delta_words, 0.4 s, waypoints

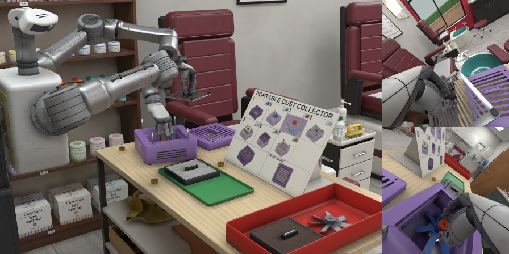R -114 606 1725, -1 100 1, 48 1 -88, 31, tips 15 27 134, 26 74 136, 7 75 136, -11 43 69. L -17 466 1957, 0 100 0, -60 0 -80, 7, tips 16 -37 134, 25 -60 135, 6 -59 134, -11 -47 60. Base. Camera 669, 0 31 95, 100 1 0

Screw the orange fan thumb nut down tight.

R right 1 up 1 ccw 51 tipright 1 close 6t501504501i500494500m500495500r500500502 L right 0 close 7t495480493i498509497m500509496r500501500 B500500500
